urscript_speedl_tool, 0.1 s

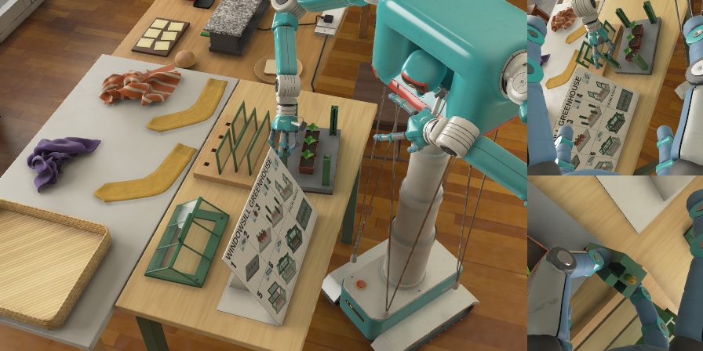R 14 1416 1414, -9 86 -50, -99 0 17, 17, tips 0 -14 122, 75 0 122, 0 16 122, -75 0 122. L 302 1046 1135, -37 51 78, 86 -13 49, 126, tips 0 73 123, 73 0 123, 0 -73 123, -73 0 123. Base. Camera 1564, -2 73 68, 100 3 0

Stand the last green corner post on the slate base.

speedl(in_tool([-0.030, -0.004, 0.040, 0.00, 0.00, 0.00]), a=5) # right
rq_move(251) # right
set_thumb([0.000, 0.000, 0.000]) # right
set_index([0.000, 0.000, 0.000]) # right
set_middle([0.000, 0.000, 0.000]) # right
set_ring([0.000, 0.000, 0.000]) # right
speedl(in_tool([0.000, 0.000, 0.000, 0.00, 0.00, 0.00]), a=5) # left
rq_move(0) # left
set_thumb([0.000, 0.000, 0.000]) # left
set_index([0.000, 0.000, 0.000]) # left
set_middle([0.000, 0.000, 0.000]) # left
set_ring([0.000, 0.000, 0.000]) # left
set_base([0.000, 0.000, 0.00])
